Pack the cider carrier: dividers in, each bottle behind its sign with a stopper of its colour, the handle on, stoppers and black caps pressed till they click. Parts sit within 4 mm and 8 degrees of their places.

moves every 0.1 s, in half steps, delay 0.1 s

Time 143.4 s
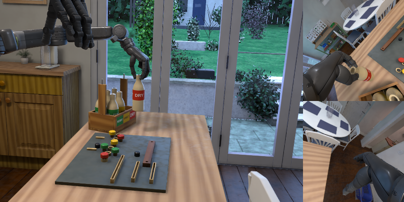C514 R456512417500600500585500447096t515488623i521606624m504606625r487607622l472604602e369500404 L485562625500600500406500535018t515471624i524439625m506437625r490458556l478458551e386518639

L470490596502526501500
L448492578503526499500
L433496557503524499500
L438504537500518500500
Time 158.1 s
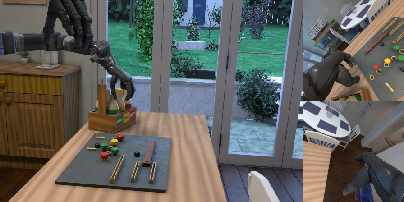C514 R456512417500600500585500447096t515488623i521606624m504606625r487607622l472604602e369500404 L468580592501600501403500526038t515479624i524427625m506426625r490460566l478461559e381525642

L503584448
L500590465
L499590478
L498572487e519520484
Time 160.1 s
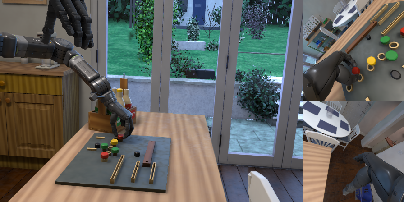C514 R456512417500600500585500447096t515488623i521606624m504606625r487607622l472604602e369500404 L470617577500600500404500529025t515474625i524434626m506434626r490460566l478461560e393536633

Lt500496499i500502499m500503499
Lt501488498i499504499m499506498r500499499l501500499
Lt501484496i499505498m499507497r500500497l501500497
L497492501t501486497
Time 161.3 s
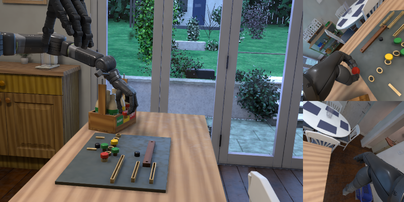C514 R456512417500600500585500447096t515488623i521606624m504606625r487607622l472604602e369500404 L474594596500600500406500534022t515473625i524436625m506435625r490460558l479460553e384529640

L517454599500506500500
L514456600500506500500m500507497r499499499e489490507
L511458598503508499500t501485496i499508498l500499499e493490503
L507454600503508499500t501483495m499508497r499498499e502492501
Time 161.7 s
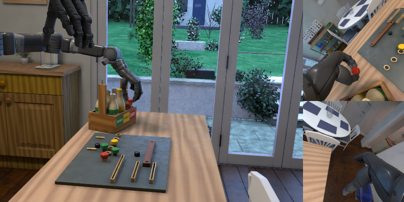C514 R456512417500600500585500447096t515488623i521606624m504606625r487607622l472604602e369500404 L477586615500600499407500537022t515473625i524436625m507435625r490459557l479459551e380527643

L498454599500506500500t502482495i499509498m499509497
L489454599500506500500t501485496i499507498m499507498
L470456592501506498500t501488497i499506498m500506498
L456462581503506499500
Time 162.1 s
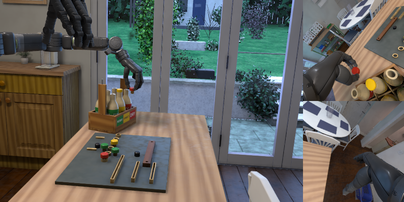C514 R456512417500600500585500447096t515488623i521606624m504606625r487607622l472604602e369500404 L477576639500600499409500542022t515472624i524436626m506436626r490457556l478458551e379526643

L457480560502504501500
L467496539
L482502517500502500500
hold
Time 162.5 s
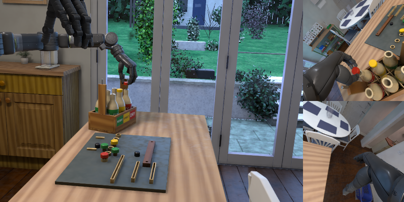C514 R456512417500600500585500447096t515488623i521606624m504606625r487607622l472604602e369500404 L469573651500600500411500545022t515473625i524436626m506435626r490457556l478458551e374526646

hold
hold
L497502498501500498500t501485496i498508498m500508497l500500501
L497510498500500496500t502476492i498512496m500512495
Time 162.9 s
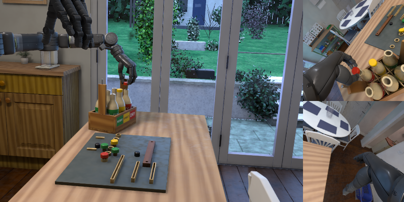C514 R456512417500600500585500447096t515488623i521606624m504606625r487607622l472604602e369500404 L469573651500600500411500545022t515473625i524436626m506435626r490457556l478458551e374526646

L497514498500500496500t503473490i498514495m499514494
L497514498t503472490i498515495m499515494
L498514499
L498518499
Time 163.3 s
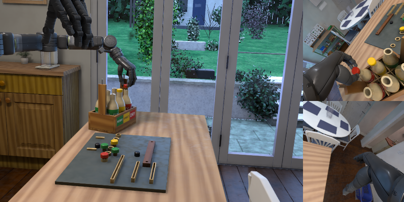C514 R456512417500600500585500447096t515488623i521606624m504606625r487607622l472604602e369500404 L469576651503600500411502545021t516472624i524437625m506436625r490457556l478458551e372527646

L498518499
L497518498
L497522498t503470489i497515495
L498528499t503466486i497517494m499516492
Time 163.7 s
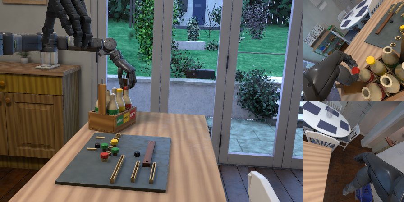C514 R455512417500600500585500447096t515488623i521606624m504606625r487607622l472604602e369500404 L469579651503600500411503545020t516472624i524437625m506437625r490457556l478458551e373527646

L499528502t504463484i497519493m499518492
L499528502t504461483m499518492
hold
hold
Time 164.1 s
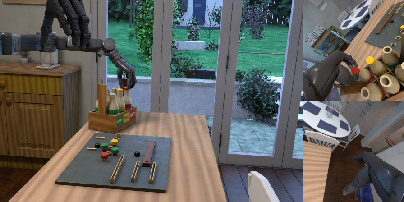C514 R455512416500600500585500447096t515488623i521606624m504606625r487607622l472604602e369500404 L469579651504600500411504545020t515472624i525438625m506437625r490457556l478458551e373528646

L499520502t503470489i497514495m500514494
L500514500t501490497i499505498m500505498
L500506500t500501500i500499500m501500500
L498500499t500501500i500499500m500499500
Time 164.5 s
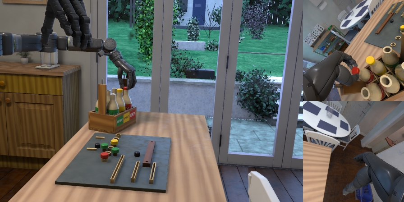C514 R455512416500600500585500447096t515488623i521606624m504606625r487607622l472604602e369500404 L469579651503600500411503545021t515473624i525437625m505436625r490457556l478458551e373528646

L497498501t500501500i500498500m500498500
Lt500501500i500498500m500498500
Lt500504500i500493500m500495500r500501501l500501501
Li499493500m500495500r500501504l500500503
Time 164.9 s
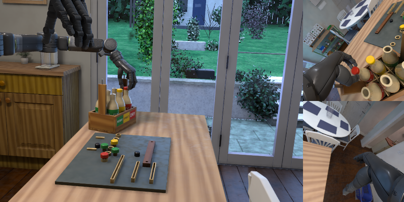C514 R456512417500600500585500447096t515488623i521606624m504606625r487607622l472604602e369500404 L469580651503600500411502545025t515475624i525435625m505434625r490457556l478458551e373527646

Lt500502500i499496500l501502505
Lm501499500r500501507l501501503
L499480497t500502500i500498500m501497500l501502504
L500454496500498500500r500501505
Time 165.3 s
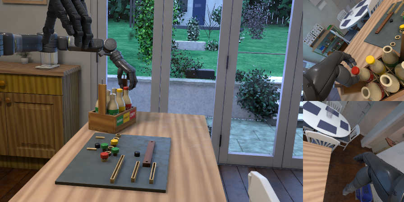C514 R456512417500600500585500447096t515488623i521606624m504606625r487607622l472604602e369500404 L469579651503600500411502545033t515478624i524429625m506430625r490459562l478460556e373527646

L506442478r500500502l501501503
L518448448500496500500r500500502
L527474421500496500500
L528506407500496500500l500500501e519492495
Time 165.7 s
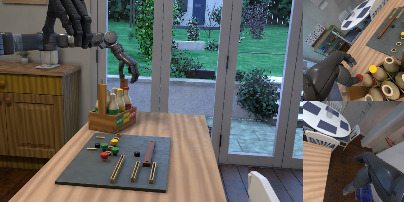C514 R456512417500600500585500447096t515488623i521606624m504606625r487607622l472604602e369500404 L472569644503600500410503543038t515480624i524427625m506427625r490459566l479461559e373526646

L520530405501494503500
L508536402500494500500
L497540400500496500500
L489536402500496500500
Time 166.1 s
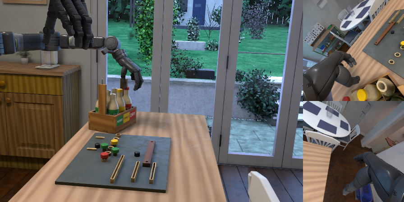C514 R456512417500600500585500447096t515488623i521606624m504606625r487607622l472604602e369500404 L476576623502600501408501540038t515480624i524427625m506427625r490459566l478461560e377525645

L487534401500494500500
L483536401499494502500
L483536401499496502500
L481536400500496500500e524500487
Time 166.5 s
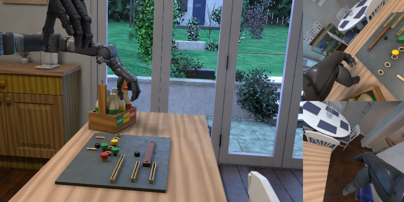C514 R456512417500600500585500447096t515488623i521606624m504606625r487607622l472604602e369500404 L473584603501600501407501536038t515480624i524427625m506427625r490459566l478461560e379527643

L479536400498494499500e529500483
L479536403498494499500e534504479
L478542405499494502500
L479546408499494502500
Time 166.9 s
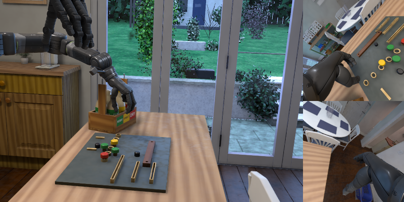C514 R456512417500600500585500447096t515488623i521606624m504606625r487607622l472604602e369500404 L470592584501600500406501534038t515480624i524427625m506427625r490459566l478461560e385527640

L481552411499494502500
L483558420
L485558437500496500500
L490548463
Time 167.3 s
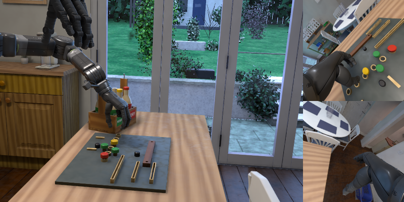C514 R456512416500600500585500447096t515488623i521606624m504606625r487607622l472604602e369500404 L466605564500600500405500530038t515480624i524427625m506427625r490459566l478461560e395532632

L493530484
L498512496
L498502499
hold
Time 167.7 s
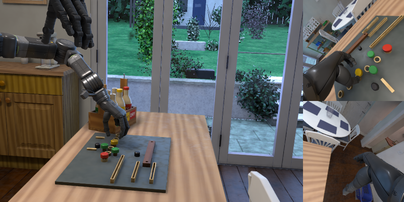C514 R456512417500600500585500447096t515488623i521606624m504606625r487607622l472604602e369500404 L465611560500600500404500529038t515480624i524427625m506427625r490459566l478461560e398536629

hold
L497510501
L496522502t500497500i500503500m500502500
L496526502t500495500i500505500m500505500e503506495
L497522501t500495500
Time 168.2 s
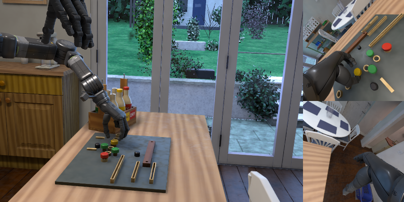C514 R456512416500600500585500447096t515488623i521606624m504606625r487607622l472604602e369500404 L465613560500600500404500529037t515479624i524428625m506427625r490459566l478461560e398537628

L498512499500502500500t500495500i500505500m500505500
L498504499t500496500i500505500m500505500
Lt500496500i500505500m500505500
Lt500501500i499505500m499500500
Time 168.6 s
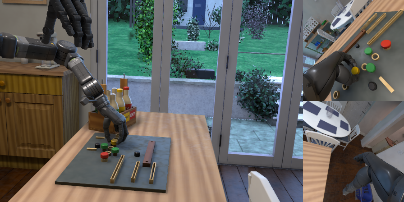C514 R456512416500600500585500447096t515488623i521606624m504606625r487607622l472604602e369500404 L465617560500600500405500530026t515474625i524434625m506433625r490459566l478461560e399538627

Lt500499500i499501500m500501500
Lt501492498i499502499m500503499r500500499l500499499
Lt501485496i499504498m500506498r500500497l501500497
Lt501487497m500505498l501499497
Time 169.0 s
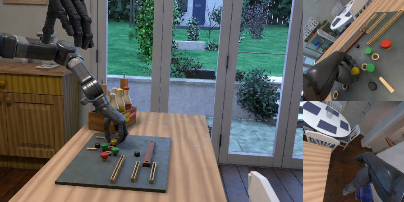C514 R456512416500600500585500447096t515488623i521606624m504606625r487607622l472604602e369500404 L465617560500600500405500530025t515475625i524436626m506434625r490459566l478461560e399538627

Lt501488497i499506499m500506498r500500497
Lr500500497l501499497
L498492499
L497468501r500500497
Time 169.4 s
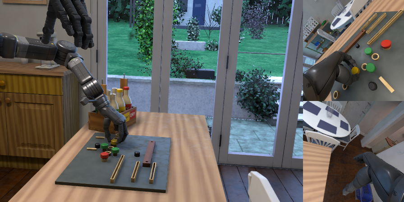C514 R456512416500600500585500447096t515488623i521606624m504606625r487607622l472604602e369500404 L465617561500600500405500530022t515472624i524436626m506434625r490459563l479460556e399538627

L499438502r500500497l500500498
L499412509
L501398522
L504398540t500488497r500499498l500499498e470460531
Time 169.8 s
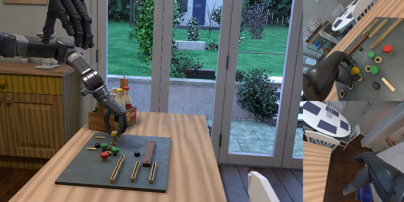C514 R456512417500600500585500447096t515488623i521606624m504606625r487607622l472604602e369500404 L465606561500600500404500530022t515472624i523436626m506434625r490460559l479460553e397533630

L505408554t500487497i499506498m499507498r500499498e464464532
L508422572t500489497r500499498e459472533
L511436586r500499498l500499499
L513450599t501488497i500505498
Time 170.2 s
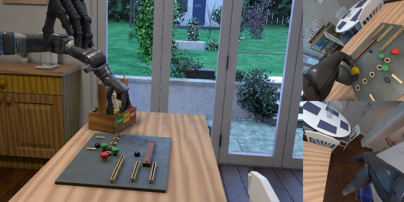C514 R456512416500600500585500447096t515488623i521606624m504606625r487607622l472604602e369500404 L466586573500600500405500530022t515472624i523436625m506435626r490459557l478459551e389526637

L511460602r500499499
L507468605
L501468606
L491468604
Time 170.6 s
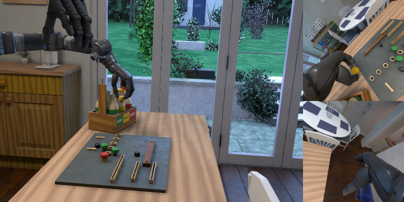C514 R456512417500600500585500447096t515488623i521606624m504606625r487607622l472604602e369500404 L469577595500600500404500530022t515473624i524437625m505435625r490458556l478458551e379525643

L483468602
L470468599
L458468596
L445470591
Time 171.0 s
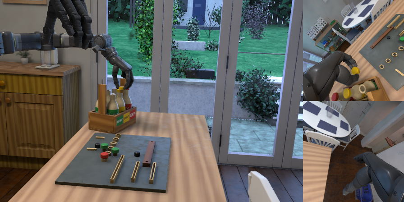C514 R456512417500600500585500447096t515488623i521606624m504606625r487607622l472604602e369500404 L466571617500600500404500530022t515473624i524437625m505435625r490458556l478458551e369526648

L436476583
L432490578500498500500
Re500500500 L436506571e435516510
L455524547
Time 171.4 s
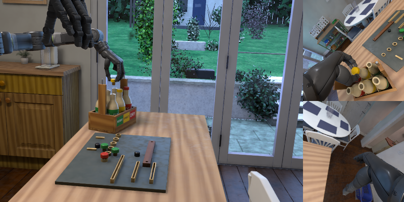C514 R456512417500600500585500447096t515488623i521606624m504606625r487607622l472604602e369500404 L453567636500600500404500529022t515473624i524437625m505435625r490458556l478458551e354527652

L478534522
L492524505502500501500
hold
hold
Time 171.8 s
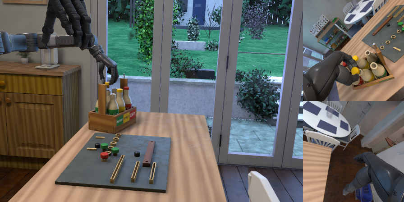C514 R455512417500600500585500447096t515488623i521606624m504606625r487607622l472604602e369500404 L447573643500600500404500529022t515473624i524437625m505435625r490458556l478458551e347529653

hold
L499504497504500498500t502485496i499506499m500507497
L500510496506502494500t503477492i498510497m500512494l500500501
L499512495t503473491i498512497m500513494
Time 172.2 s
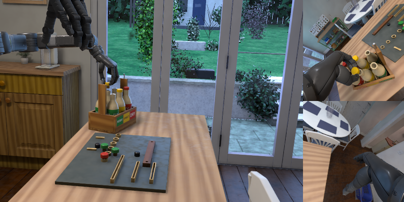C514 R456512417500600500585500447096t515488623i521606624m504606625r487607622l472604602e369500404 L447573643501600501404500529022t515472624i524437625m505435625r490458556l478458551e347529653

L499512497t503472490i498513496m500514494
L499516497r499499500
L499520497t503472489i497513495m500515494l501500500
L499520497i497513495
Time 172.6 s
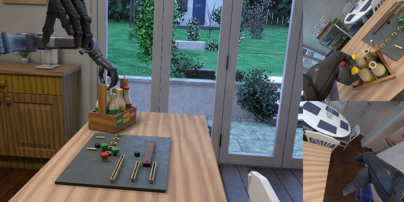C514 R456512417500600500585500447096t515488623i521606624m504606625r487607622l472604602e369500404 L447577642503600503405502530020t515472624i524437625m506435625r490457556l478458551e346529653

L498518499
L498522499t503470488i498514495m499516493
L498528499t503466486i498516494m499517492
L498528499t505463483i497517493m499518492
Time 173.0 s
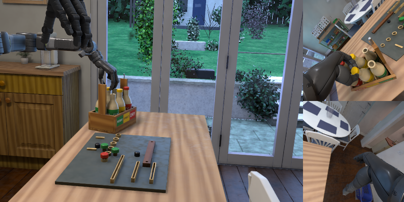C514 R455512416500600500585500447096t515488623i521606624m504606625r487607622l472604602e369500404 L447579642504600503405503530020t515472624i524438625m506436625r490457556l478458551e346529653

L497528501501500503500
L499526502i497517494m500517493
Lt505463484
Lt506460482i497519493m501519492
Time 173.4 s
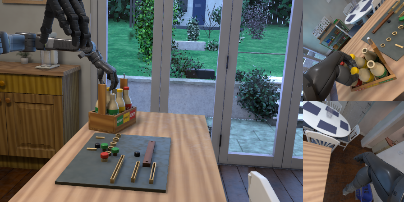C514 R455512416500600500585500447096t515488623i521606624m504606625r487607622l472604602e369500404 L447580642505600503405504529019t514471624i523438624m505436624r490457556l478458551e346529653

L499530502t506458480m500520491
L499532502t506458479i496520492
L499532502i497520492
hold
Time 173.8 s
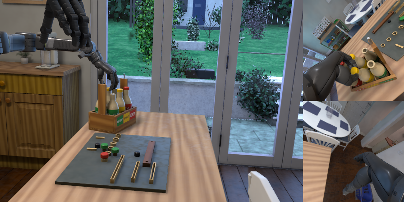C514 R455512416500600500585500447096t515488623i521606624m504606625r487607622l472604602e369500404 L447580642505600503404504529019t514471623i523438625m504436624r490457556l478458551e346529653

hold
L498524503t505467487i498515495m502515494
L498516503t501488497i499505498m501506498
L501506503t500501500i499499500m499500500
L499498502t500501500i499499500m499499500
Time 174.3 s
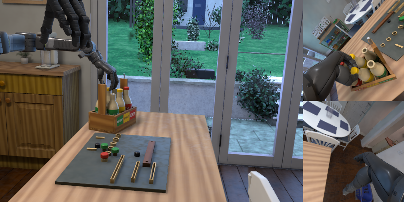C514 R455512416500600500585500447096t515488623i521606624m504606625r487607622l472604602e369500404 L447580642504600503404503529020t514471624i524438625m504435625r490457556l478458551e346529653

L499496502t500501500i499498500m499498500
Lt500501500i500498500m500498500
Lt500503500i500496500m500496500
Li500496500m500497500
